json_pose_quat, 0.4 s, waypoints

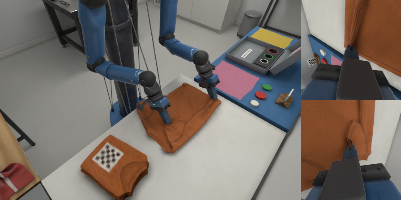R 427 -171 32, 58 0 -82, 82 0 58, 3. L 501 120 31, 57 0 -82, -82 1 -57, 4. Base. Camera 720 -577 738, -47 47 -75, 71 70 0
{"right": {"position": [0.427, -0.171, 0.032], "rotation": [0.216, 0.673, 0.674, 0.214], "gripper": 0.003}, "left": {"position": [0.501, 0.120, 0.031], "rotation": [0.212, -0.672, 0.677, -0.213], "gripper": 0.004}, "base": [0.000, 0.000, 0.000]}

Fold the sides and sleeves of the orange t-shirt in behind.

{"right": {"position": [0.425, -0.174, 0.032], "gripper": 0.005}, "left": {"position": [0.496, 0.120, 0.031], "gripper": 0.006}}
